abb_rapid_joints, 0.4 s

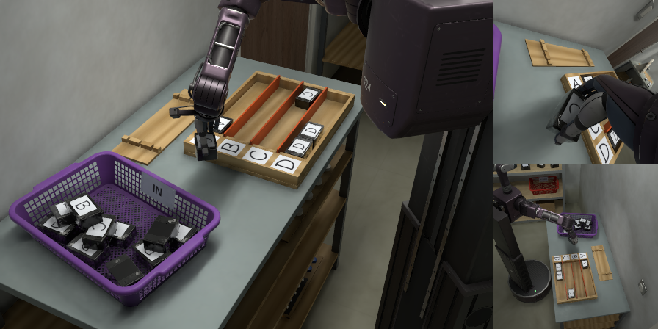R joints 72 67 -122 108 45 -78 157, 338 -393 141, 1 6 -100, -9 -99 -6, 80, tips 13 -10 104, 17 83 106, 3 82 105, -11 82 102, -24 80 90. Torso joints 895. Base. Camera 516 708 924, -20 -77 -61, -97 25 1
MoveAbsJ [72.4,67.3,-121.9,107.9,45.3,-77.9,156.8], vmax, fine, tool0;
g_MoveTo 79.7;
Set_thumb [12.6,-9.6,103.5];
Set_index [17.4,83.2,106.0];
Set_middle [3.2,82.1,105.4];
Set_ring [-10.7,82.1,102.5];
Set_little [-23.6,80.3,89.7];
Set_torso [895.4];
Set_base [0.0,0.0,0.0];

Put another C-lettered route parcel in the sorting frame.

MoveAbsJ [62.4,81.5,-121.9,108.0,45.7,-66.9,166.8], vmax, fine, tool0;
g_MoveTo 64.8;
Set_thumb [11.9,4.6,106.6];
Set_index [17.4,79.2,107.2];
Set_middle [3.4,77.2,105.3];
Set_ring [-9.9,79.0,102.3];
Set_little [-23.6,80.4,90.1];
Set_base [-0.1,-0.2,0.0];
